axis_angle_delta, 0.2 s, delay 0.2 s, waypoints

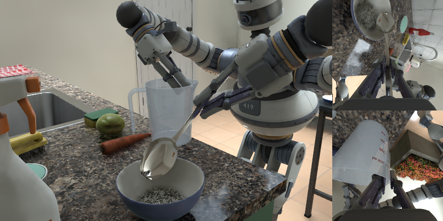R 460 65 1067, -22 63 -74, -92 -38 -5, 9. L 565 254 1083, 34 -72 -60, 45 -44 78, 12. Camera 937 614 1245, -58 -75 -32, -78 62 -4

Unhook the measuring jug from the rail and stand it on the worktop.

right position: 1.2 0.2 -1.1; rotation: -0.33 -0.66 -0.68 0.6; gripper: 0.0
left position: 0.0 0.0 0.1; rotation: 0.57 -0.77 -0.29 0.2; gripper: 0.0
